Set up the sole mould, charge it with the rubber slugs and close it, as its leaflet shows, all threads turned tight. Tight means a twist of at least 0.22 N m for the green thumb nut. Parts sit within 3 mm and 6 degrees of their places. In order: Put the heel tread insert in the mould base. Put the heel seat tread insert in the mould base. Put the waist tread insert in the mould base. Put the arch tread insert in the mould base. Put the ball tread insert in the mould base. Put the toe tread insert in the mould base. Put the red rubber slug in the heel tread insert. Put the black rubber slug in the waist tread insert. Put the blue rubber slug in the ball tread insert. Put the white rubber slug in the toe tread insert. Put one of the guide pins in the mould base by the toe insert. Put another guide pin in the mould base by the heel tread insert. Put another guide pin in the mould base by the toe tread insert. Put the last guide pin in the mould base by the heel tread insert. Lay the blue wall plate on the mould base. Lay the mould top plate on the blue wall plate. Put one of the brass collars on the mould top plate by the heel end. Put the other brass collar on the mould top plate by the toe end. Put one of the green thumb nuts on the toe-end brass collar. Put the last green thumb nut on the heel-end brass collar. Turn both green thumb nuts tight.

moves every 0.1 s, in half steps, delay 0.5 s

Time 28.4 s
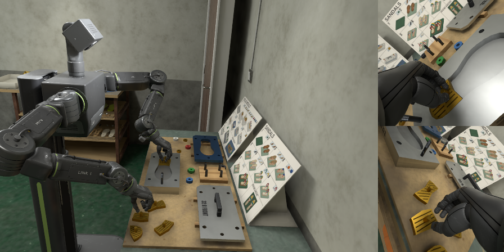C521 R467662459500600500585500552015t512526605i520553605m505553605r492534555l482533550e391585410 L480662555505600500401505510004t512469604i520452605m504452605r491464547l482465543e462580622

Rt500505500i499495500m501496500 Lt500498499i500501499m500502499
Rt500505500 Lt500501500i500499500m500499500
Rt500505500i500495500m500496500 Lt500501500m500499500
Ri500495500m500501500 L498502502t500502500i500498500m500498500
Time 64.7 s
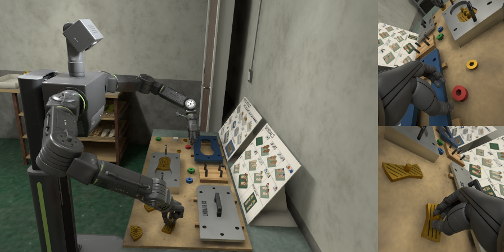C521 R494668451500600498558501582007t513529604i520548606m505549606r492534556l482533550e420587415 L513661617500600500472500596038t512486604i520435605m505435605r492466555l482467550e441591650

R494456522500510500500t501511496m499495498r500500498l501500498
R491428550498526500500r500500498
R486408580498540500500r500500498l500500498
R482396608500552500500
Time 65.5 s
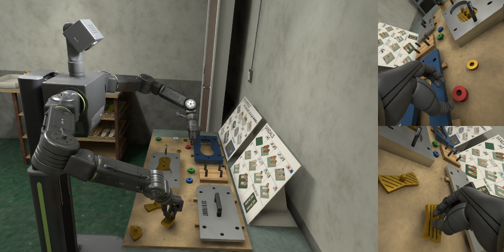C521 R493661456499600498564502577004t513530604i520546605m505547605r492534551l483533547e418585414 L513661617500600500472500596038t512486604i520435605m505435605r492466555l482467550e441591650

R477468656502564498500e638484573
R476482658502562498500e658492604
R474490661502562498500e667486636
R472498659502560498500r499501499l500501499e664460676
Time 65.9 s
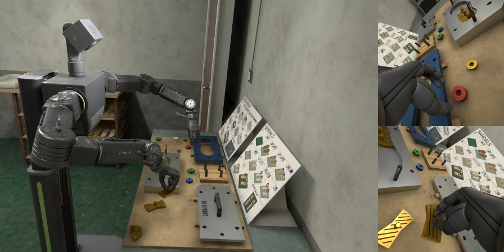C521 R490646476498600497585503553004t513530604i520546605m505547605r492534550l482533545e417581414 L513661617500600500472500596038t512486604i520435605m505435605r492466555l482467550e441591650

R473504657502560498500e647418715
R475532641500562498500e619412741
R479564620500564498500e583438742
R484582588500556498500e550482701
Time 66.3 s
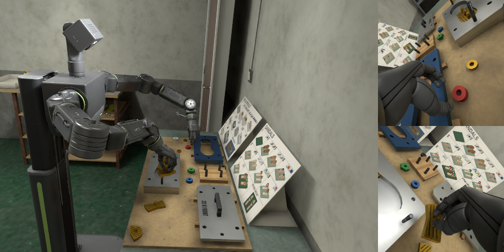C521 R486641501497600498598503520004t513530604i520546605m505547605r492534548l482534543e437579424 L513662617500600500472500596038t512486604i520435605m505435605r492466555l482467550e441591650

R487582560500544498500e527514649
R491556532500528498500e512522588
hold
hold
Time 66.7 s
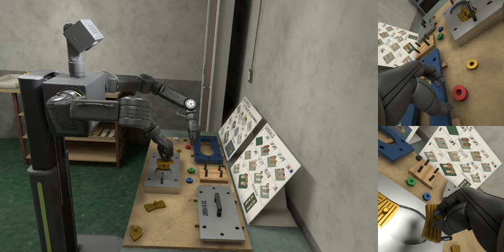C521 R482644526497600499599503485004t513530604i520546605m505547605r491535547l482535542e462569455 L513662617500600500472500596038t512486604i520435605m505435605r492466555l482467550e441591650

hold
hold
R496502498500500494500e500496512
R494508496500500490500e500492522
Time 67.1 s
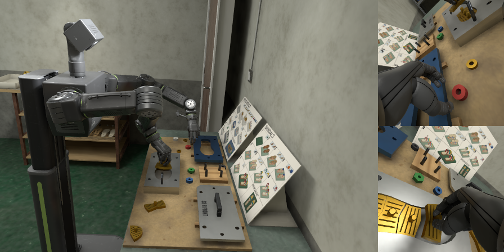C521 R481656536498600499592501462004t513530604i520546605m505547605r491535547l482535542e469568484 L513662617500600500472500596038t512486604i520435605m505435605r492466555l482467550e441591650

R494516494500500490500e499498526
R496522496
R496524500
R498520502500500498500
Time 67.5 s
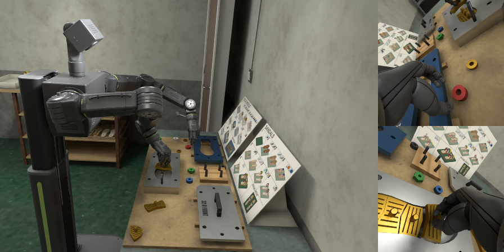C521 R481657537498600500592501461004t513530604i520546605m505547605r491535547l482535542e469569485 L513662617500600500472500596038t512486604i520435605m505435605r492466555l482467550e441591650

R496516502
R496514502t501506498i498494498m500495498r500501500
Rt500502499i499498499m500498499
Rt500499500i500501500m500501500r500499500
